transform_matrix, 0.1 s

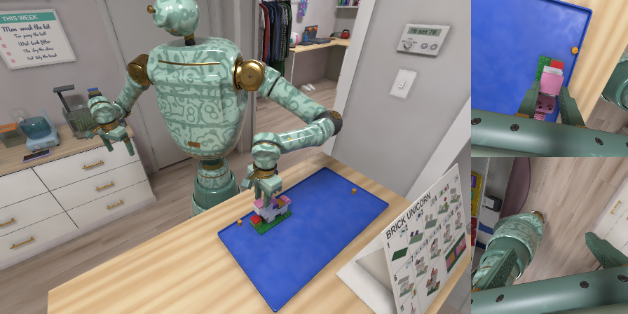R 241 -336 148, -3 0 -100, 0 -100 0, 110. L 342 340 145, 1 -1 -100, -60 -80 0, 31. Base. Camera 825 427 686, -76 -27 -60, -32 95 -3
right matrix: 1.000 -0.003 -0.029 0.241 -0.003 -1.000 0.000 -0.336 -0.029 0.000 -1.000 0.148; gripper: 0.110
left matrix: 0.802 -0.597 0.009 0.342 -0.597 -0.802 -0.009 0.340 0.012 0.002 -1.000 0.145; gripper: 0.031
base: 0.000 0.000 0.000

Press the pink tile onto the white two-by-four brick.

left matrix: 0.803 -0.596 0.008 0.342 -0.596 -0.803 -0.009 0.340 0.012 0.003 -1.000 0.144; gripper: 0.000
